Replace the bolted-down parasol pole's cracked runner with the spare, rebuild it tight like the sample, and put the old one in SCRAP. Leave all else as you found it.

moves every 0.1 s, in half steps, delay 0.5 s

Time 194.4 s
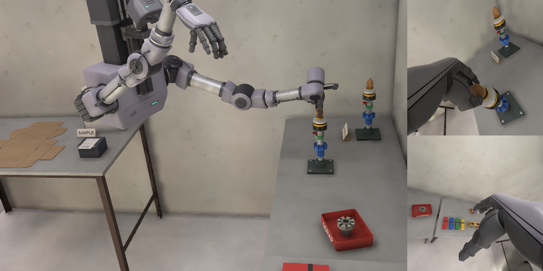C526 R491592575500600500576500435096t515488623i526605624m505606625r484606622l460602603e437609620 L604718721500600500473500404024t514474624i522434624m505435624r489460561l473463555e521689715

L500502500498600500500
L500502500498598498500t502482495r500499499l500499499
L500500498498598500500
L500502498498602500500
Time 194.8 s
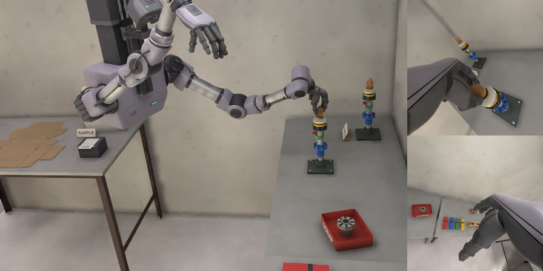C526 R491592575500600500576500435096t515488623i526605624m505606625r484606622l460602603e437609620 L604718721500600501417500444024t515474624i522434625m505436624r488459558l473462553e515705730

L500502498498602500500
L500502500498598502500
L500502498498600502500
L500502500498594500500t500490498i500505499m500504499
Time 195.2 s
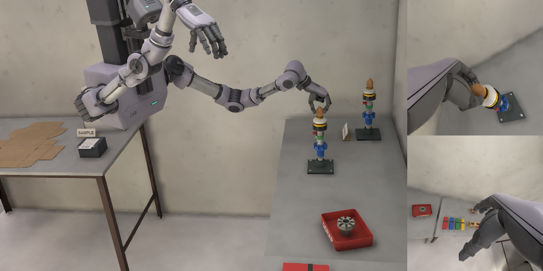C526 R491592575500600500576500435096t515488623i526605624m505606625r484606622l460602603e437609620 L604718722500600501401500514024t516474624i522433625m505436624r488458556l472461551e513707752

L500502500498588500500t500499500i500501500m500501500
L498500500500578500500t500501500i500499500m500499500
L496500499500548500500
L498502498500514500500t500501500i500499500m500499500
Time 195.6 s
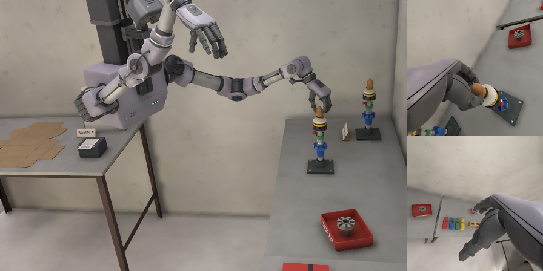C526 R491592575500600500576500435096t515488623i526605624m505606625r484606622l460602603e437609620 L604718721500600501436499577024t516473624i522433625m505436624r488458556l472460551e517698763

L500502502502472500500i500498500m500498500
L500502502502438502500t500502500m500497500
L498502502500418500500m500498500
L498502500498406500500t500501500
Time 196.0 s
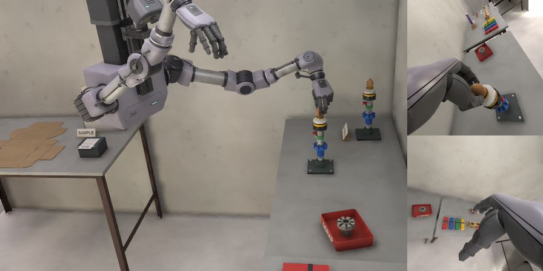C526 R491592575500600500576500435096t515488623i526605624m505606625r484606622l460602603e437609620 L604718721500600500491501600027t516475624i522432625m505435625r488458556l472460551e526685750

L500500498498404500500
L500500498498402500500
L500500498500402498500
L500500498500398498500i500499500m500497500r500502504l500501504
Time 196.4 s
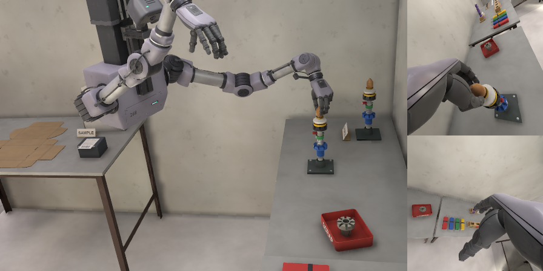C526 R491592575500600500576500435096t515488623i526605624m505606625r484606622l460602603e437609620 L604718722500600501465499594030t516477624i523430625m505432625r488458556l472460551e523689754

L502500498500400500500t499501500r500501505
L502500500500400502500r500501505l500501505
L500500500500400502500i500499500r500501506l500501504
L498500498502402502500r500501505l500501504
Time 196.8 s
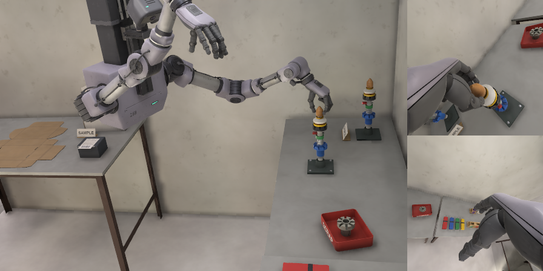C526 R491592575500600500576500435096t515488623i526605624m505606625r484606622l460602603e437609620 L604718722500600500412500548031t516477624i523430625m505432625r488458556l472460551e515700763

L498500498502398502500
L500500498502400502500r500500502
L500500498502400502500t500498500i500502500m500502500l500500501
L500500498502406502500t500496500i500503500m500504500
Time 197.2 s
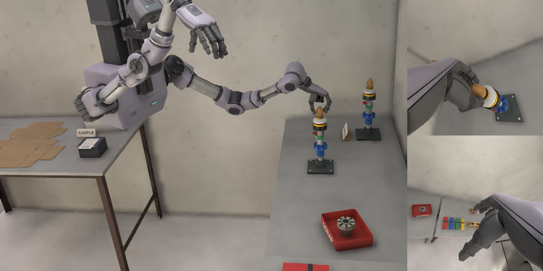C526 R491592575500600500576500435096t515488623i526605624m505606625r484606622l460602603e437609620 L604718722500600499403500477034t515478624i523429625m505429625r489459561l473461556e513708747

L497498496502420502500i500503500
L498498498500458502500t500501500i500503500m500504500
L500500500500502502500i500503500
L500502502500546502500t500496499i500501500m500501500
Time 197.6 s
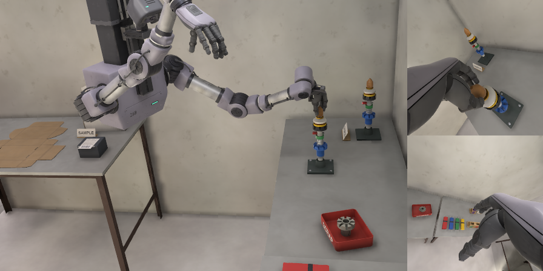C526 R491592575500600500576500435096t515488623i526605624m505606625r484606622l460602603e437609620 L604718722501600499444500417035t515478624i523428625m505429625r489460566l473462559e516702726

L498502500500576500500t501487497i500503499m500504498r500500497l500500498
L498502500500592500500t502480495i500507498m500507497
L500502502500598500500t501481495r500500497l500500497
L500500502500598500500i499508498m500507498r500500497
